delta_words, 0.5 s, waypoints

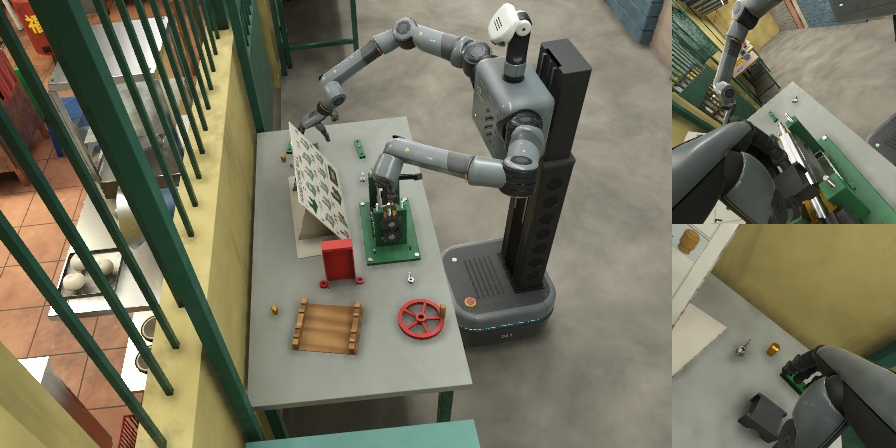R -225 1485 1855, 0 100 1, -100 0 -2, 96, tips 17 -12 122, 29 106 123, 6 107 124, -18 107 121. L 51 1300 1334, -1 100 0, 7 0 -100, 28, tips 17 -25 123, 26 -69 124, 6 -69 124, -14 -43 56. Base. Camera 1547, -7 73 68, 100 9 0

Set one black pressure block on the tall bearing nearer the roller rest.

R right 0t500500500i500500500m500500500r500499500 L left 1 down 28 near 1 cw 1 close 15t504469488i499517495m500516494r500500500 B500500500
